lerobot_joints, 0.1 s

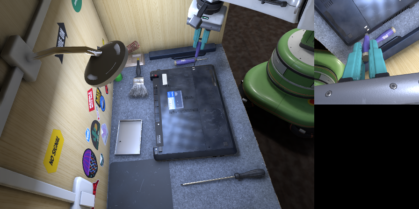R joints -11 94 96 108 -88 -78 61, 651 -310 904, 7 -10 -99, 36 -93 12, 13. Torso joints 345. Camera 1089 -46 1353, -34 -42 -84, -65 75 -11
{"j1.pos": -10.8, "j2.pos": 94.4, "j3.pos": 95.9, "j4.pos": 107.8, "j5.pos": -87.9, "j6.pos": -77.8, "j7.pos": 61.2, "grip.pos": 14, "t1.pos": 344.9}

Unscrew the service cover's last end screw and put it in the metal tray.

{"j1.pos": -10.4, "j2.pos": 94.9, "j3.pos": 96.3, "j4.pos": 107.7, "j5.pos": -87.9, "j6.pos": -77.4, "j7.pos": 91.7, "grip.pos": 4, "t1.pos": 345.7}
